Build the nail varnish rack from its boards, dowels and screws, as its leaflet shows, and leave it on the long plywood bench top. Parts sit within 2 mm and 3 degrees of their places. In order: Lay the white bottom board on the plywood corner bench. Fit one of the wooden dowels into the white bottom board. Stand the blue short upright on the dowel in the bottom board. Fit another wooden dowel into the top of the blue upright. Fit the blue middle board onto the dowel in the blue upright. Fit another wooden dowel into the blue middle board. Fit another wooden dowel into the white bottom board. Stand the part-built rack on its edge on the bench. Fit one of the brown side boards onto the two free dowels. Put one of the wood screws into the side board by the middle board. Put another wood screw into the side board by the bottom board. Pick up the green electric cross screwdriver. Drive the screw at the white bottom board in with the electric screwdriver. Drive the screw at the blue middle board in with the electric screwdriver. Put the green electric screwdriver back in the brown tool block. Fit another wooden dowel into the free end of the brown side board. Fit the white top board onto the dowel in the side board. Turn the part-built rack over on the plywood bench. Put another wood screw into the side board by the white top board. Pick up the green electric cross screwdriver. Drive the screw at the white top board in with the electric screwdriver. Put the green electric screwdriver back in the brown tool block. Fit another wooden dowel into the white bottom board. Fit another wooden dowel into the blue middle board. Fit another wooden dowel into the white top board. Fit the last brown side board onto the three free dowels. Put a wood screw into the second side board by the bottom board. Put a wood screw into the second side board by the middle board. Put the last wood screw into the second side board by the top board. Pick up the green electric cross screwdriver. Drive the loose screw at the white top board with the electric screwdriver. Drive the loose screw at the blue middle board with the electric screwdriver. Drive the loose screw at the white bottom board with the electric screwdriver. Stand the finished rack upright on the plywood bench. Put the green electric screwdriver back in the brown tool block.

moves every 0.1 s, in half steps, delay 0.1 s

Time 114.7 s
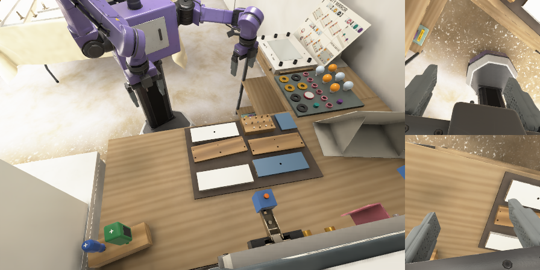C556 R451633376500600500583500556094e391552428 L547648434500600500417500444094e551626511

hold
R505492504500494500500
R512478507500484503500
R522460511501472506500
R529448514500462507500
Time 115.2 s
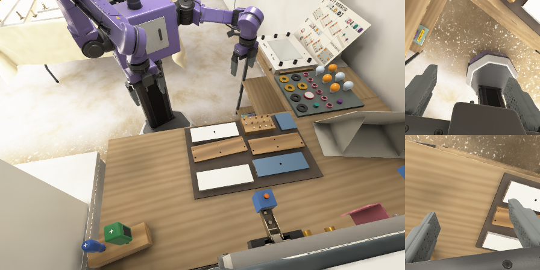C556 R452631376499600500580500560094e391552428 L547648434500600500417500444094e551626511

R537434520500450510500
R545422524499438512500
R550412527499428514500e527510490
R551408526501422516500e529514484
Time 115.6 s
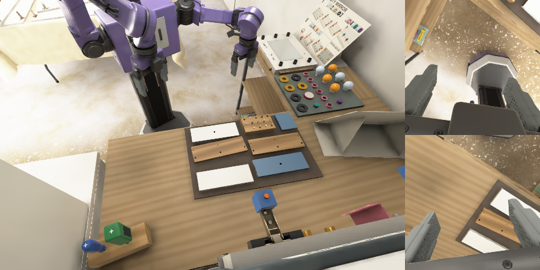C556 R459619380494600499558505581094e394552429 L547648434500600500417500444094e551626511

R551406526501422516500
R554404525502424514500
R551414526500432513500
R543428522500444510500
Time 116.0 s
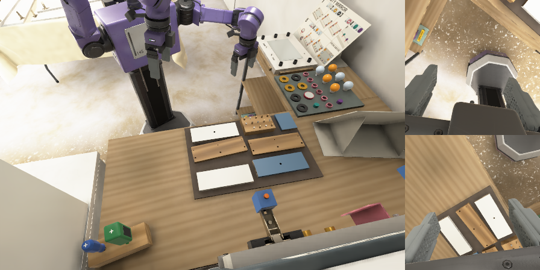C556 R467603384487599494516508598094e400555427 L547648434500600500417500444094e551626511

R529452514500464507500
R515474506500482503500
R504492501
R498500499500498500500
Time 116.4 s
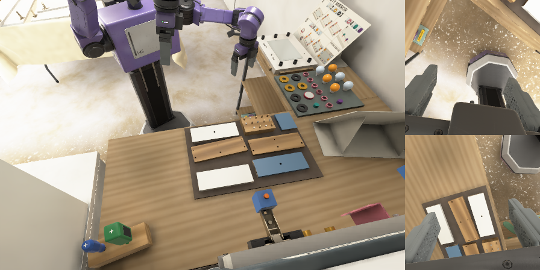C556 R472595387484598491495508600094e407557429 L547648434500600500417500444094e551626511

hold
hold
R502498501 L500498500
R500490500e502490501 L500490500e500490500
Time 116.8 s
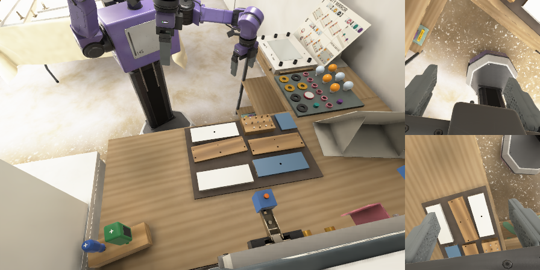C556 R472595387484598491494508600094e407557429 L547648434500600500417500444094e551626511

R500476500e502476501 L500474500e500476500
R498456499e502460501 L499456502e500458500
R499440502e503452500 L499440502e500444500
R499438502e503448500 L499438502e501440498
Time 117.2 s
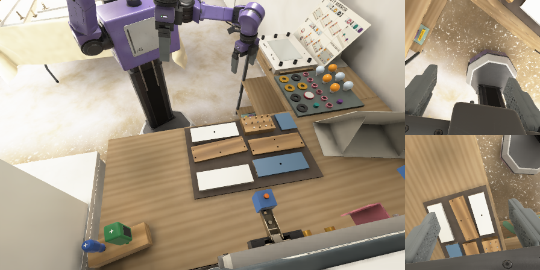C556 R472591386484598491494508600094e407554429 L547643434500600500417500444094e551623511

R500440500e503448500 L500440500e501442498
R501446498e502448501 L500446500e500446500
R501448498e500448500 L500448497e500448500
R500450500e500446500 L498450499e500448500
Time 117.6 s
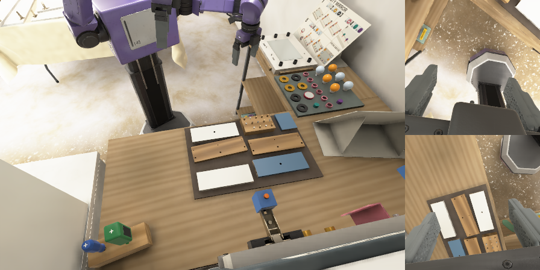C556 R472580387484598491494508600094e408545429 L547633434500600500417500444094e551613511

R499446502e498446499 L500446500e500448500
R497450500e497446500 L499450502e500450500
R498460499e496446499 L500460500e499458502
hold
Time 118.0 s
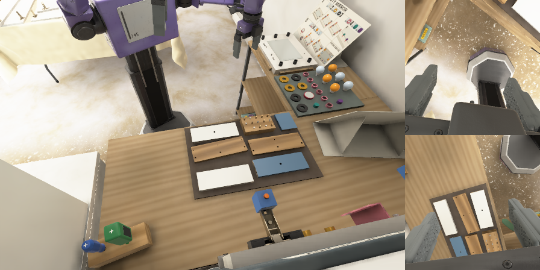C556 R472572387484598491495508600094e408536429 L547624434500600500417500444094e551604511

R500492500
hold
hold
hold
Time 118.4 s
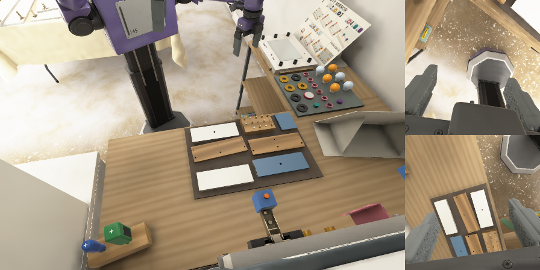C556 R472570387484598491495508600094e407532429 L547623434500600500417500444094e551601511

hold
B500500501
B502500510
B506500525
R504500501 L503500502 B511500543
B514501556
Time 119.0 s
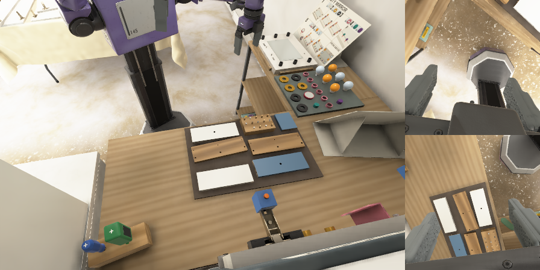C556 R475570387485598491492508599094e410532428 L548622437500600500419500441094e551601514

B516501566
R506500502 L505502504 B517501571
B518501572
B517501569
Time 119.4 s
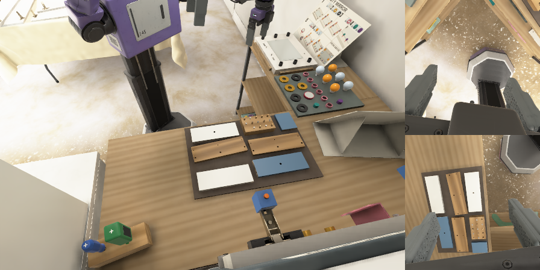C556 R500570395486598488474508596094e427532422 L562623457500600500431500428094e551601533

L497498500 B515501562
B512501550
B508500534
L497498498 B504500516
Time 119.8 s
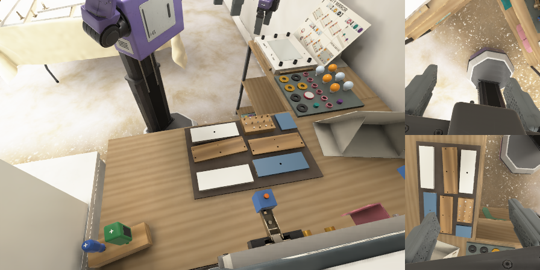C556 R521570406489598486457508590094e445532420 L572623479500600500445500417094e546601552

R491498496 L495498494 B505500498
B513500480
L498498493 B525499461
L506502489 B536498445
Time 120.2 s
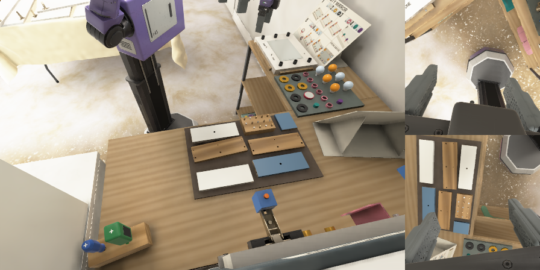C556 R523569406489598485456509589094e448532419 L573622479500600499446500416094e548601551

R511508486 L510506487 B543498435
B546497432
L499500494 B545498433
R492496501 B541498440
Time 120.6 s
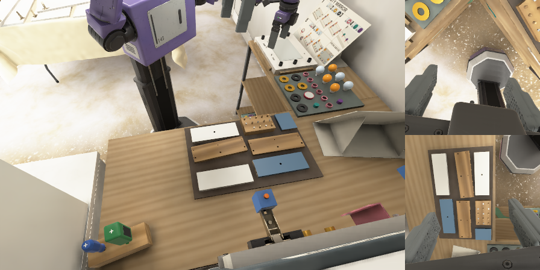C556 R522571380486598488472508596094e448532407 L584623443499600500432500427094e571601519

B532499452
B521499467
L498498509 B509500485
R499496512 B501500492
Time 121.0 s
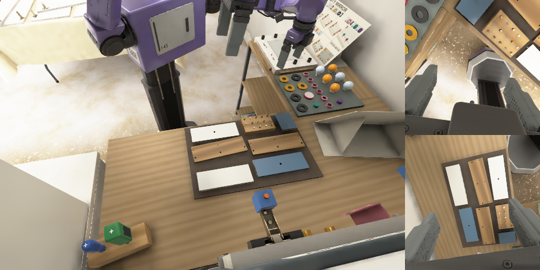C556 R516571358485598490487508599094e447532396 L586623412500600501422500437094e585601489

R499494514 L498496513 B496500485
B493500471
R495500496 B490500458
L496500492 B488500448
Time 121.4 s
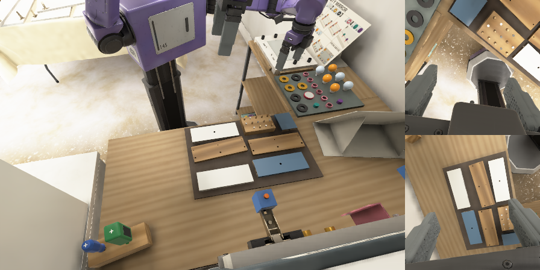C556 R511570359484598490491509599094e444532398 L583623408500600500419500441094e585601484

B487501438
L496498499 B486501430
B484501425
R498498503 B482501422
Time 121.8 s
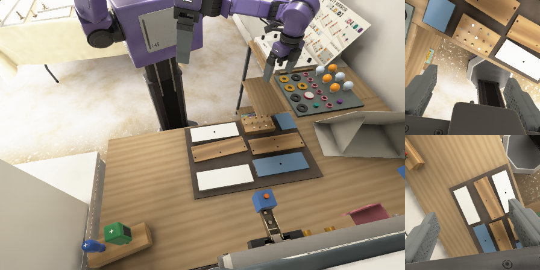C556 R487570353483598493508508599094e429532405 L568623390500600500410500456094e583601466

B482501419
B482501419
L498500499 B483501421
B484501425
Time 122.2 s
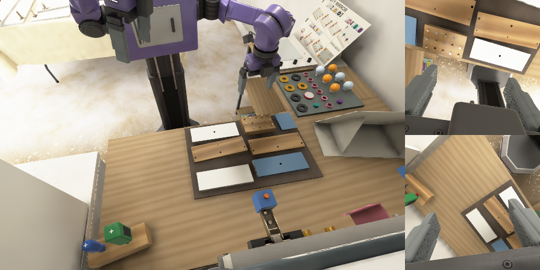C556 R457570355482598497531508595094e411532418 L543623373500600500403500477094e576601442

B485501430
L503500500 B486501439
B489501448
B491500459
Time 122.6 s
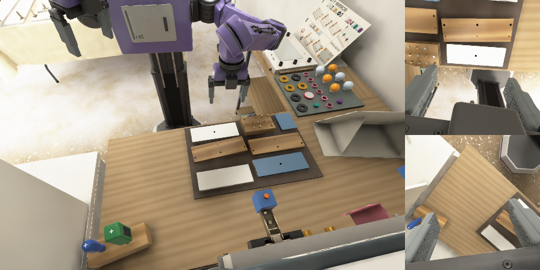C556 R430570362482598501549508587094e399532433 L518623362500600500400500498094e564601423

R504500498 L504500501 B494500471
B496500483
R507500498 L506500502
hold
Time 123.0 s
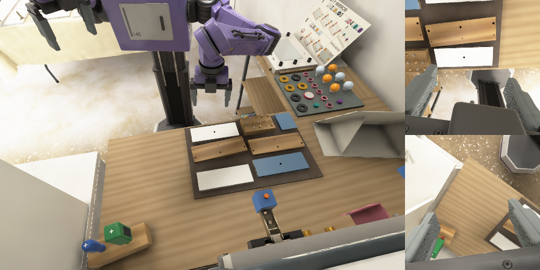C556 R419570367482598503557508582094e394532441 L507623359500600500400500507094e558601416

R503500500
hold
hold
hold
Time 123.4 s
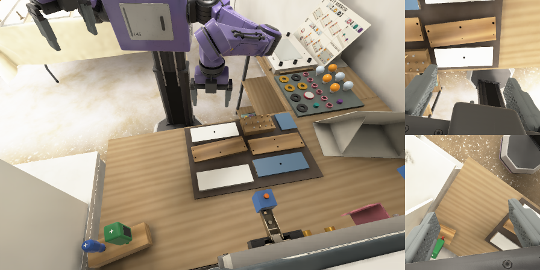C556 R420570367482598503557508582094e395532441 L508623359500600500400500507094e559601416

L497516508500510500500
L495536514500522500500
L493556522500534500500
L491570528500544500497
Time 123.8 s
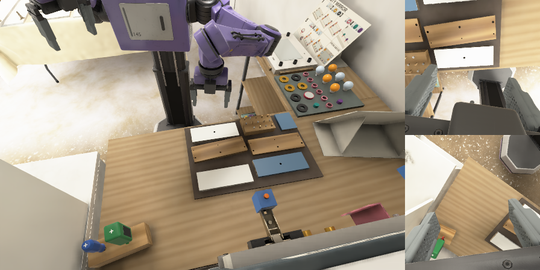C556 R419570367482598503557508582094e395532441 L507625360500600500401500512094e559603417

L490584537500556500500
L486596542500568500500
L485600546500576500500
L484598545500578500500
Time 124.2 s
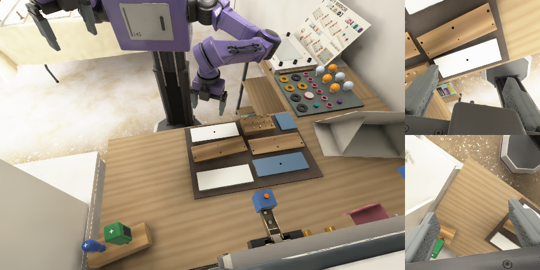C556 R419570367482598503557508582094e395532441 L505638365500600500409500541091e562609421

L485594544500580500500
L486592542500580500500
L488596539500580500500
L488602536500578500500
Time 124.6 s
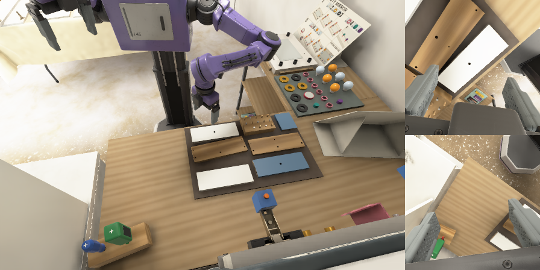C556 R419570367482598503557508582094e394532441 L503655372500600500437500578091e565614427

L489614532500570500500
L491622528500558500500e499538522
L493610520500540500500
L496586512500522500500
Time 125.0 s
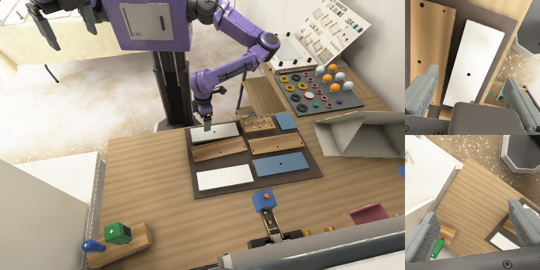C556 R419570367482598503557508582094e395532441 L501673378500600500475500597091e566618431

L499548504
hold
L500506500
hold
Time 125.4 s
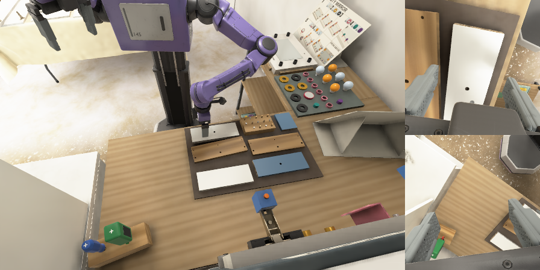C556 R419570367482598503557508582094e395532441 L500684379500600500484500599091e565622432

hold
hold
L498522499
L497544500
L497562500
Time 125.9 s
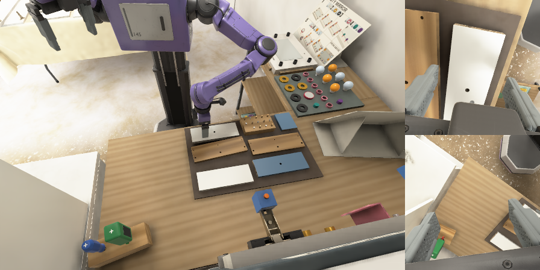C556 R419570367482598503557508582094e395532441 L500686379500600500484500599091e565622432

L499562502
L500558500
L500550500
L500534500
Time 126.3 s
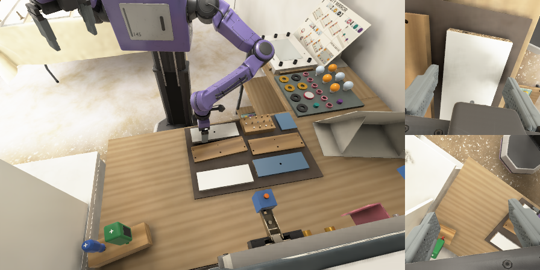C556 R419570367482598503557508582094e395532441 L500697379500600500484500599091e563626433

hold
hold
hold
hold
L500500500500500500460
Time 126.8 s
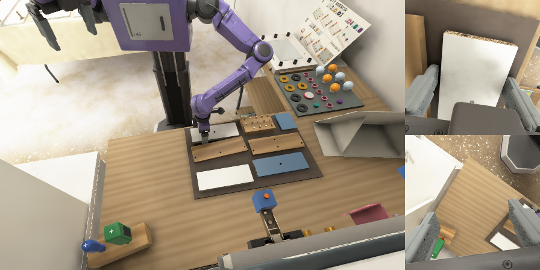C556 R419570367482598503557508582094e395532441 L500700379500600500484500599091e562628433

L500500500500500500460
L500500500500500500460
L500500500500500500490
L500500500500500500490
L500500500500500500490
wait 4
L500476500
L500450500500502500500
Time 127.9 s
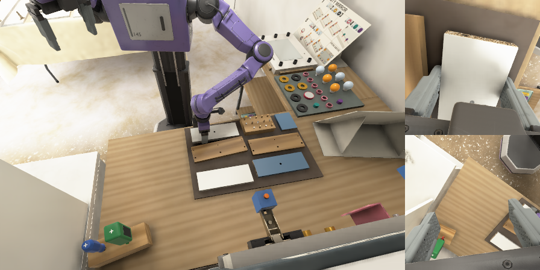C556 R419570367482598503557508582094e395532441 L500700379500600500484500599080e562628433

L497426498500506500500
L494418495500514500500e507474490
L486432492500528500500e499482484
L480450487500544500500
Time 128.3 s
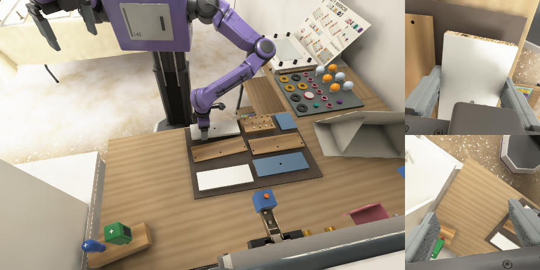C556 R420570367482598503557508582094e395532441 L500690379500600500487500599080e564624432

L474468485500556500500
L470478483501562498500
L469484482501566498500
L469490482500568497500
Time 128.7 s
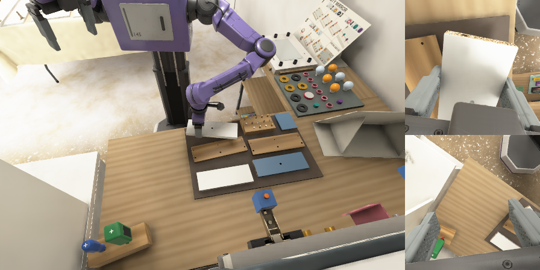C556 R419570367482598503557508582094e395532441 L496683376499600500516500599080e562622428

L469492482498568499500
L469494482498568499500
L472494481500568500500
L470496483500570500500e476498475
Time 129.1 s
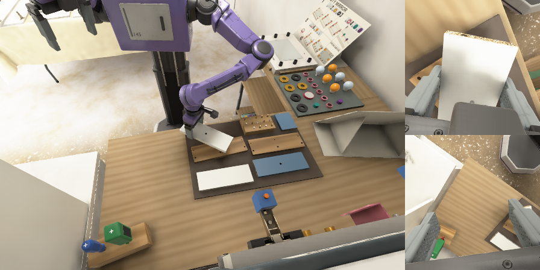C556 R419570367482598503557508582094e395532441 L491682373500600500553500585080e558621422

L472498481500570500500
L469498482498570499500
L472500481498568499500
L470500483498568499500
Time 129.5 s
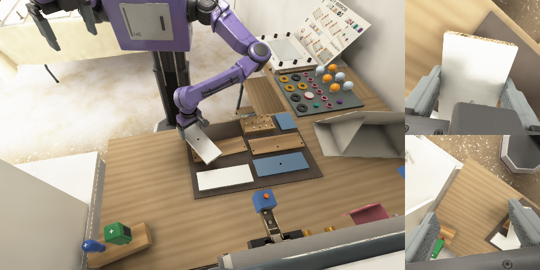C556 R419570367482598503557508582094e395532441 L486682370500600501583500556080e554620418

L470500483500568500500
L470500483500568500500
L470500480499568502500
L472502481499568502500
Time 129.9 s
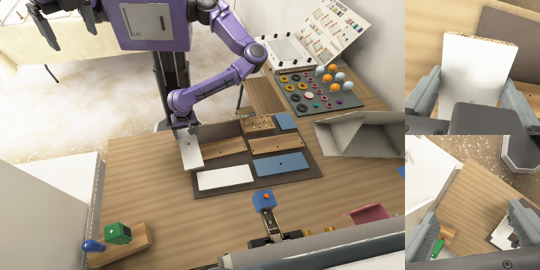C556 R419570367482598503557508582094e395532441 L481682367500600501598500519080e550618413

L470502480497570500500
L470502483498570499500e473496480
L470504483498570499500
L470504483500568500500
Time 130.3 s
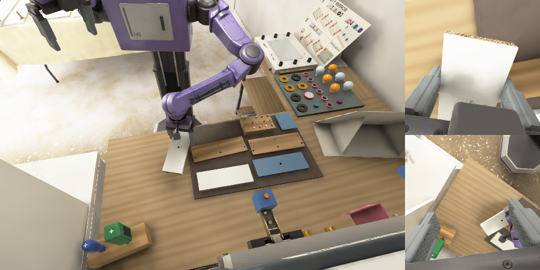C556 R419570367482598503557508582094e395532441 L476683364500600500598500478080e545616409

L472504481500568500500
L470506483499568502500
L470506480499570502500
L469508482499570502500
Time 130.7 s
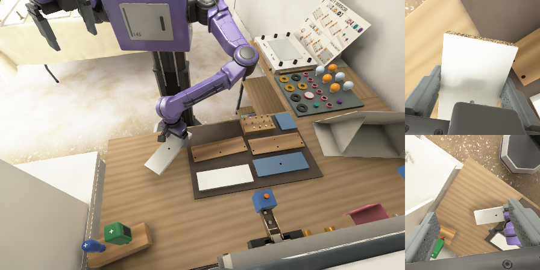C556 R419570367482598503557508582094e395532441 L471684361500600501581500441080e540615405

L469508482497568500500
L469510482497568500500
L469512482500568500500
L470514480500570500500
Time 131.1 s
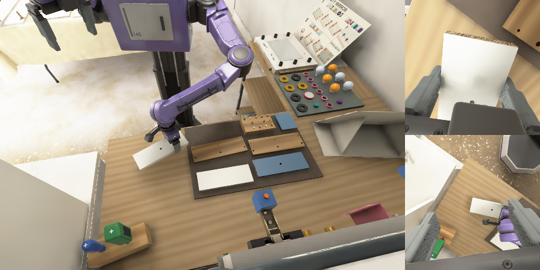C556 R419570367482598503557508582094e395532441 L466686357500600500551500414080e535614402

L470520480500568500500e461506488
L470528480499566502500
L474542485499556502500
L478552489499546502500
